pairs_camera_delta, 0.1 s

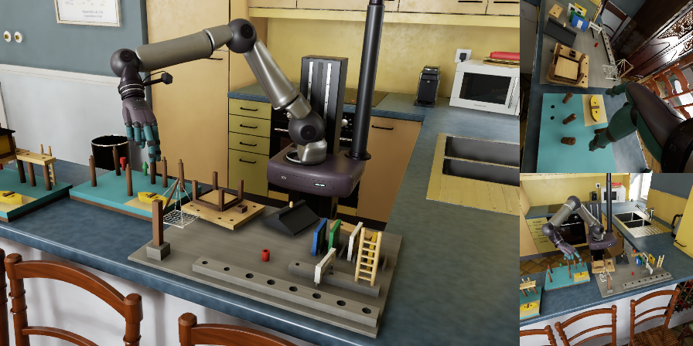R -288 -58 1079, -4 93 36, 50 33 -80, 96, tips 15 -12 123, 24 103 125, 6 106 125, -10 40 66, -21 39 60. Base. Camera 496, 3 -93 -36

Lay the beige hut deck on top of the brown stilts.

position x=+27 y=+6 z=-5 rotation rx=+0.9 ry=-14.7 rz=-6.2 thumb thumb_x=+0 thumb_y=+0 thumb_z=+0 index index_x=+0 index_y=+3 index_z=-1 middle middle_x=+0 middle_y=+1 middle_z=+0 ring ring_x=+0 ring_y=+0 ring_z=-1 little little_x=+0 little_y=+0 little_z=+0 | base forward=+0 left=+0 turn_left=+0.0
